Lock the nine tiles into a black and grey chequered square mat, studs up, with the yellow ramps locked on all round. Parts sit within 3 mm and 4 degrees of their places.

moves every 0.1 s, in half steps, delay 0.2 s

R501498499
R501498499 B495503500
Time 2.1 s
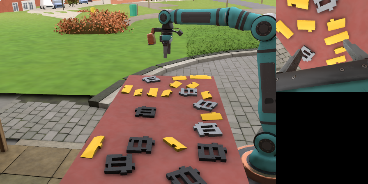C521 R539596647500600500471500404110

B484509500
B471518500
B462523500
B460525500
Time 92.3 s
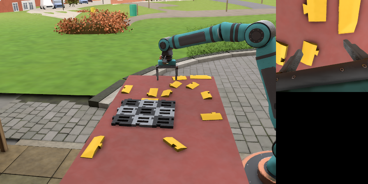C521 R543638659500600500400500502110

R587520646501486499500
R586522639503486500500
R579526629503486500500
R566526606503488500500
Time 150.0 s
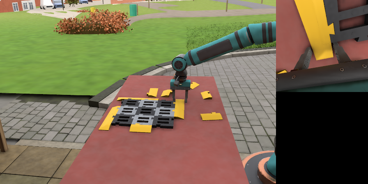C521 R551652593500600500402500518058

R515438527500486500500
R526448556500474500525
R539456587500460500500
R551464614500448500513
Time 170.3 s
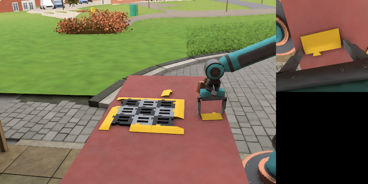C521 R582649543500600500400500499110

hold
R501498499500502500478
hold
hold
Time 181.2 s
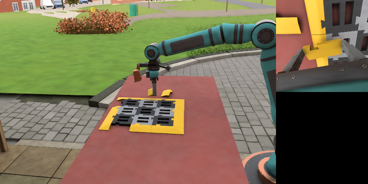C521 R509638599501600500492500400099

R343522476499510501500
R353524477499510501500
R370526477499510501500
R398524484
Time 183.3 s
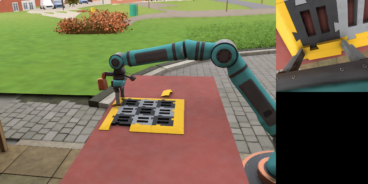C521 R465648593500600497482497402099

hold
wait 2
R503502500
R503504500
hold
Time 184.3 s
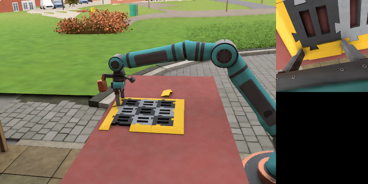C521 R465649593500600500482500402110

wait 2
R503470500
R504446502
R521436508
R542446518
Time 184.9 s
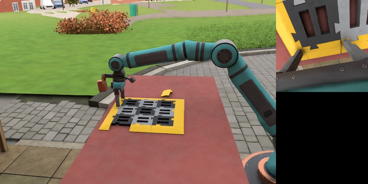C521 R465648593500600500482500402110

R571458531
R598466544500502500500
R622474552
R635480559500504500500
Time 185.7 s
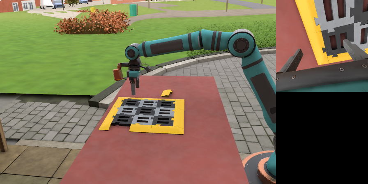C521 R490637604500600500481500402110

R644518564501506499500
R643526562500506500500
R635532557500508500500
R619536549501508499500
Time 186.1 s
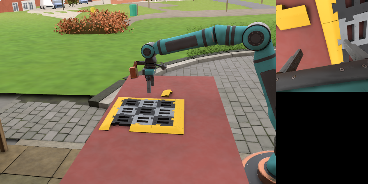C521 R516639615500600500477500403110

R593536539501506499500
R569532528501504499500
R541522516
hold
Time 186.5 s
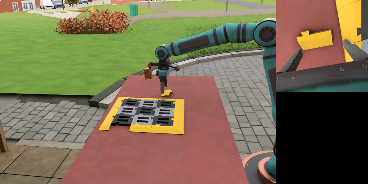C521 R534645623500600500474500404110

hold
R503498497
hold
hold
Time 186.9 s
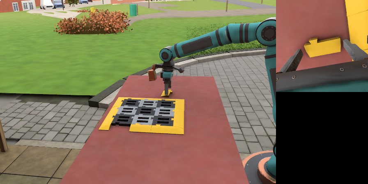C521 R538647625500600500473500404110

hold
hold
R500496497
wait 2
R500502497
R500508497500502500500
R500512497
R501512499
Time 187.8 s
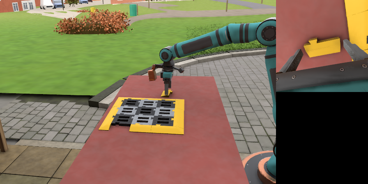C521 R538648624500600500473500404110

R501508499
R503504497
hold
R501500499
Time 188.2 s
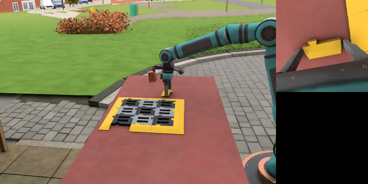C521 R538650624500600500472500404110

R501498499500500500478
hold
hold
hold
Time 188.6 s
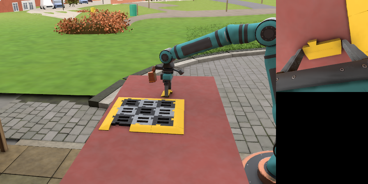C521 R538650624500600500472500404099

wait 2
R501470499
R499446496500498500500
R489438480500492500500
R477448461500482500500
R456462431500466500500
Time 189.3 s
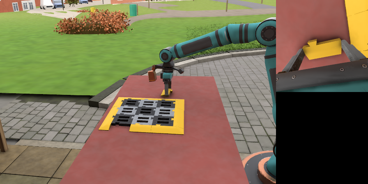C521 R538645624500600500473500404099

R440466408500454500500
R425472387500444500500
R418476374500438500500
R412480368499434501500
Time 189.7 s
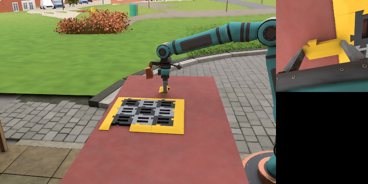C521 R530639614501600500491501400099

R411484364499434501500
R411488364499434501500
R410492362499434501500
R408496364499434501500
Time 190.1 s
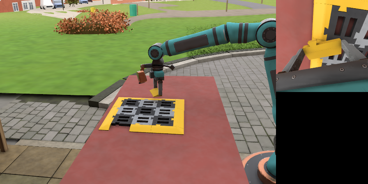C521 R516636593500600501526501404099

R408500364499434501500
R409504365497436500500
R411506364497436500500
R409510365500436500500
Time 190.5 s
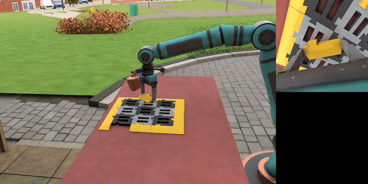C521 R501636572500600501559501419099

R409514365500438500500
R409520365499438501500
R411522367499440501500
R418524377499444501500
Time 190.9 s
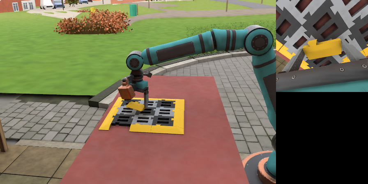C521 R486638551500600501583500445099

R427526390499450501500
R442526414499462501500
R460524438499472501500
R477516464
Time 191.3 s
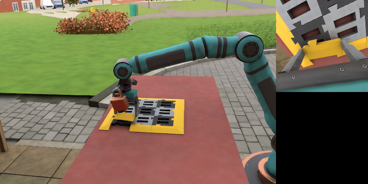C521 R473642531500600501596500473099

hold
hold
hold
hold
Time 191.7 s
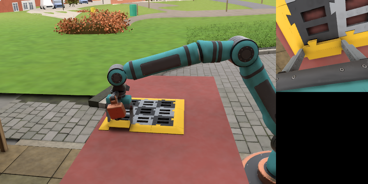C521 R469645525500600500598500482099

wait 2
R503496503
hold
R504496504
R503496503
hold
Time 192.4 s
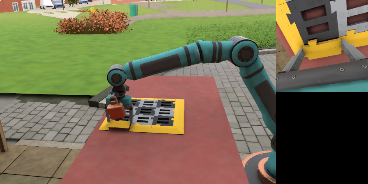C521 R469645525499600500598501482099

hold
R503496500499498493500
R504496499499498487500
R503500500499498487500
R503504500497500491500
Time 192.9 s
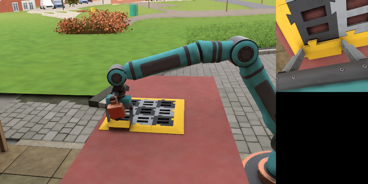C521 R469645525501600500598499482099

R500506503
R498504504500500500500
R498506504501500507500
R501506501503500511500
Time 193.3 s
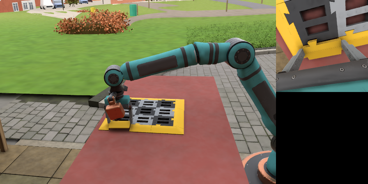C521 R469646525506600499598494482099

R504504502501500513500
hold
hold
R501496501
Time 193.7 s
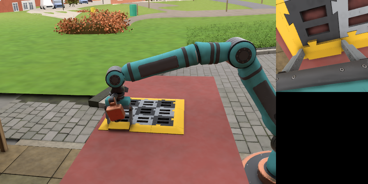C521 R469648525501600500598499482099

hold
hold
R501500501
R501504501500502500500
hold
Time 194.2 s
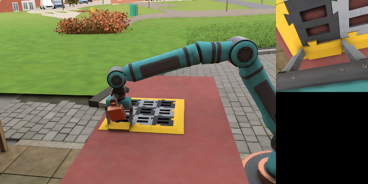C521 R469648525500600500598500482099

R503502500500502500511
hold
hold
hold
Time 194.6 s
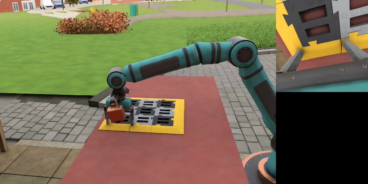C521 R468649525500600500598500481110

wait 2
R501470501
R501444501
R497424494500498500500
R490418487
R481408474500496500500
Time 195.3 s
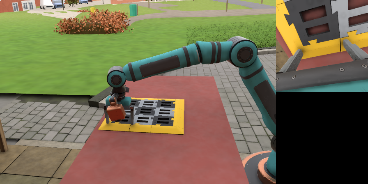C521 R468646525500600500598500481110

R471394464500496500500
R464380457500494500500
R460374452500494500500
R457374450500494500500
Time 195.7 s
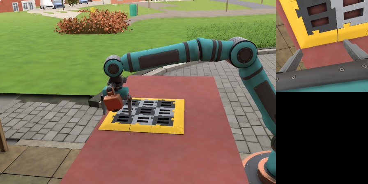C521 R465629521500600500599500483110

R459378448500494500500
R461392451500494500500
R467410457
R475434466500496500500
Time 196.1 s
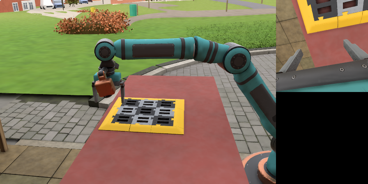C521 R459612514500600500599500486110

R482456476
R490476487
hold
hold
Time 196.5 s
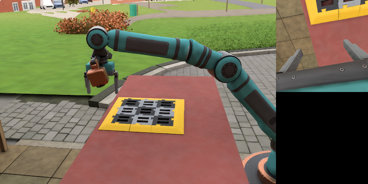C521 R453600507500600500599500489110

hold
hold
hold
hold
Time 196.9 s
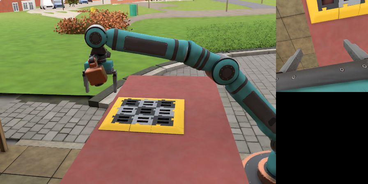C521 R453599507500600500599500489110

hold
hold
hold
hold
